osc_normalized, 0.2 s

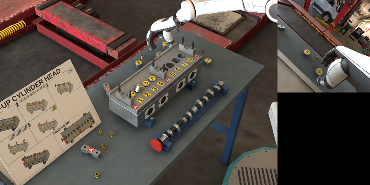R 685 -406 61, 1 -1 -100, 89 -45 1, 52, tips 21 30 177, 33 104 178, 9 103 178, -14 57 94, -30 55 85. Base. Camera 690 1104 1178, 5 -73 -68, -100 -7 0

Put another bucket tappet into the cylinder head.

[0.004, 0.008, -0.002, 0.000, 0.000, 0.000, 0.23, 0.000, 0.000, 0.000, 0.000, 0.000, 0.000, 0.000, 0.000, 0.000, 0.000, 0.000, 0.000, 0.000, 0.000, 0.000, 0.000, 0.000, 0.000]
